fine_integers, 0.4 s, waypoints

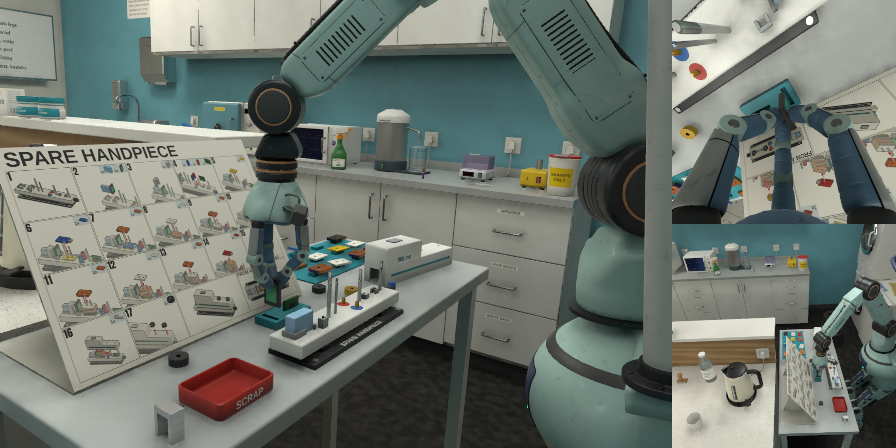R 414 212 72, 1 0 -100, 87 50 0, 3, tips 0 -8 146, 11 7 147, -6 2 146. Base. Camera -75 800 327, 53 -82 -22, -83 -55 4
41420,21209,7158,15735,27113,-23,278,0,-828,14588,1130,669,14676,-634,234,14573,0,0,0

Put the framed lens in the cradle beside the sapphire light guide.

37366,22180,10980,15753,27140,2,0,0,-100,14231,-75,-109,13980,364,-156,13982,-2,1,1
